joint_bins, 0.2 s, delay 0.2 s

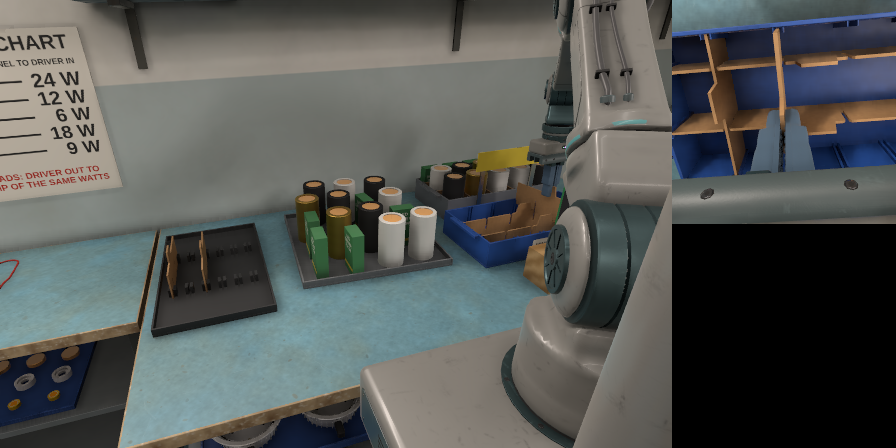R joints 31 47 -11 79 7 58 -44, 529 -371 120, -6 0 -100, -3 100 0, 2. Torso joints 510. Base. Camera -161 332 486, 86 -24 -45, -28 -96 -3

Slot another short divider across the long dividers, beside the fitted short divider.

128 128 128 129 128 127 127 0 128 128 128 128
